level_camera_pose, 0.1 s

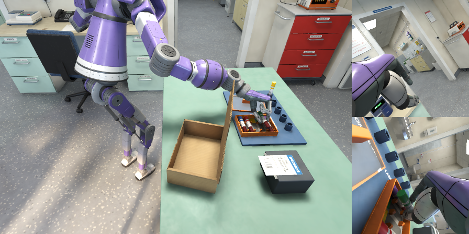R 369 572 649, 22 76 -61, 97 -26 3, 4, tips 15 31 124, 16 56 126, 6 44 63, -10 42 56. L -265 383 1672, 31 82 48, -45 57 -69, 16, tips 15 -25 124, 15 -68 125, 6 -43 75, -10 -40 66. Base. Camera 626, 0 65 76, 100 0 0
R592643412522576439597474503004t500500500i500500500m500500500r500500500 L434596668531582548455557431016t500500500i500500500m500500500r500500500 B500500500

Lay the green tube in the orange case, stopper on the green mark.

R592648413522576439597474503000t503513496i502488496m500501500r500501499 Li499500500
